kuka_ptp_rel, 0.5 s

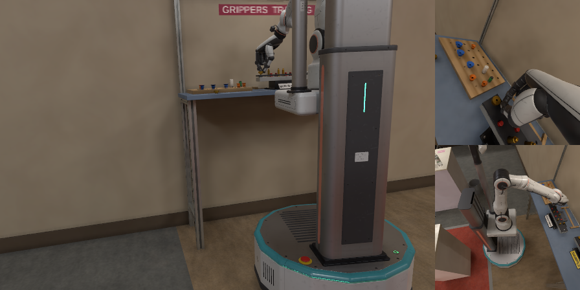R joints -4 0 123 35 35 -75, 565 138 954, 3 3 -100, 79 61 4, 0, tips 30 65 168, 27 84 176, 8 57 91, -14 53 84, -30 53 78. Torso joints 456. Base. Camera -1204 551 934, 97 -7 -21, -8 -100 -5

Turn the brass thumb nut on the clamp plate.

PTP_REL {A1 -3.83, A2 -0.77, A3 0.74, A4 -1.67, A5 -2.52, A6 5.69}
SET_thumb({thumb_x 0.2, thumb_y -0.1, thumb_z 0.4})
SET_base({forward 0.0, left 0.2, turn_left 0.05})
